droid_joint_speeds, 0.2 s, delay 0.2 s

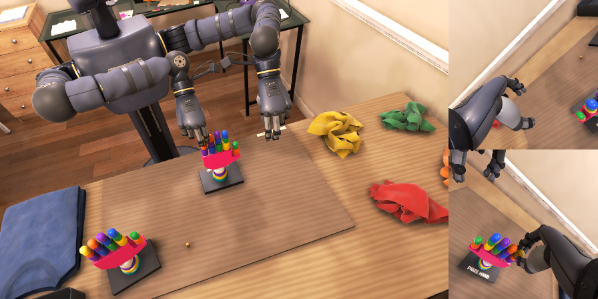R joints 110 -3 -93 94 71 -98 105, 488 106 248, 6 -4 -100, 98 -20 7, 11, tips 15 33 124, 24 59 126, 6 59 125, -10 42 56, -22 42 51. L joints 114 57 -98 95 92 -66 20, 594 269 294, 0 0 -100, -94 33 0, 60, tips 15 -9 125, 24 -84 125, 6 -84 125, -10 -40 66, -21 -39 59. Torso joints 626. Base. Camera 995 -27 811, -59 23 -77, 48 87 -10

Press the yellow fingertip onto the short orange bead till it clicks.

[-0.04, 0.11, 0.02, 0.13, -0.05, 0.06, 0.09, 1.00, 0.000, 0.000, 0.000, 0.000, 0.000, 0.000, 0.000, 0.000, 0.000, 0.000, 0.000, 0.000, 0.000, 0.000, 0.000, 0.00, 0.00, 0.00, 0.00, 0.00, 0.00, 0.00, 0.37, 0.000, 0.000, 0.000, 0.000, 0.000, 0.000, 0.000, 0.000, 0.000, 0.000, 0.000, 0.000, 0.000, 0.000, 0.000, 0.000, 0.000, 0.000, 0.00]
